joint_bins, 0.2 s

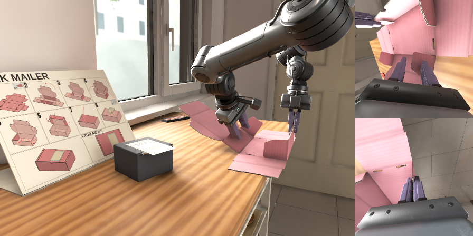R joints 58 28 -115 106 -45 -34 64, 259 -70 799, 0 17 -99, -100 -4 -1, 8. L joints 24 29 -42 73 -71 -11 80, 398 102 814, -13 -62 -77, 30 72 -63, 40. Torso joints 624. Base. Camera 135 974 1034, 49 -85 -20, -87 -50 0

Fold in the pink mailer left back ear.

128 128 128 128 128 128 128 0 135 114 121 102 136 128 116 110 128 128 128 128
